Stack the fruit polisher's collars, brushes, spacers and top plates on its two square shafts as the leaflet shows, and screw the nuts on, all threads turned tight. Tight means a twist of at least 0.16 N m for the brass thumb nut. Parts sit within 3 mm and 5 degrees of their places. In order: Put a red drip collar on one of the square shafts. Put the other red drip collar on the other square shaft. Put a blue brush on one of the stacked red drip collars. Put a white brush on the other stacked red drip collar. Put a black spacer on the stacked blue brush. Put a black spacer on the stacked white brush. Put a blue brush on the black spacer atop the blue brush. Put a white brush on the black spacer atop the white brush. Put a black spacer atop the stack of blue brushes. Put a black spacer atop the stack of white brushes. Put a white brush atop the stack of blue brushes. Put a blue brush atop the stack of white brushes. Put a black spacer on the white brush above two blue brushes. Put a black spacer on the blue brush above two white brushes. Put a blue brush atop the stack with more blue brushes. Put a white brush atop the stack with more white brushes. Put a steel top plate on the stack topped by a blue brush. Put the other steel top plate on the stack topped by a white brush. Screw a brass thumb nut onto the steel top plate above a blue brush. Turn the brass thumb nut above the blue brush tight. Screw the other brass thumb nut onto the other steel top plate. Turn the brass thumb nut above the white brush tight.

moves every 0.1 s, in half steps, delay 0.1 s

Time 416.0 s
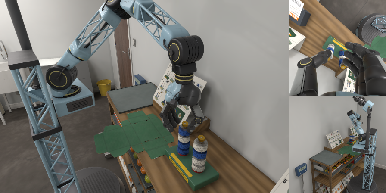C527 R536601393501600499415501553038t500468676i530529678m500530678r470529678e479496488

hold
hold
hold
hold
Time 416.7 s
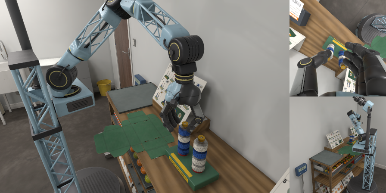C527 R536601393501600499415501553038t500468676i530529678m500530678r470529678e479496488

done
